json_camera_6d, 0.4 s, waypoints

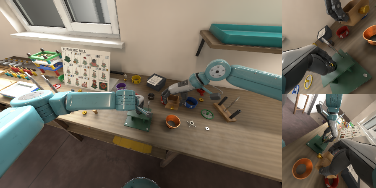R 160 43 476, -1 70 71, -96 -19 18, 56, tips 16 9 125, 21 80 125, 4 81 125. L -10 93 530, 0 71 71, -26 68 -68, 6, tips 15 -36 124, 24 -58 126, 7 -56 125. Base. Head 0 45. Camera 521, 0 -71 -71
{"right": {"position": [0.160, 0.043, 0.476], "rotation": [-0.265, 0.685, -0.679, -0.964, -0.192, 0.183], "gripper": 0.056, "thumb": [0.016, 0.009, 0.125], "index": [0.021, 0.080, 0.125], "middle": [0.004, 0.081, 0.125]}, "left": {"position": [-0.010, 0.093, 0.530], "rotation": [0.966, 0.182, -0.186, -0.260, 0.682, -0.683], "gripper": 0.006, "thumb": [0.015, -0.036, 0.124], "index": [0.024, -0.058, 0.126], "middle": [0.007, -0.056, 0.125]}, "base": [0.000, 0.000, 0.000], "head": [0.001, 0.785]}

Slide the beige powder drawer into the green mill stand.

{"right": {"position": [0.160, 0.042, 0.476], "rotation": [-0.265, 0.685, -0.678, -0.964, -0.192, 0.183], "gripper": 0.041, "thumb": [0.015, 0.018, 0.125], "index": [0.021, 0.076, 0.125], "middle": [0.004, 0.077, 0.124]}, "left": {"position": [-0.010, 0.093, 0.531], "rotation": [0.966, 0.183, -0.184, -0.260, 0.688, -0.677], "gripper": 0.013, "thumb": [0.015, -0.032, 0.125], "index": [0.023, -0.062, 0.126], "middle": [0.007, -0.059, 0.125]}, "base": [0.000, 0.000, 0.000], "head": [0.001, 0.785]}
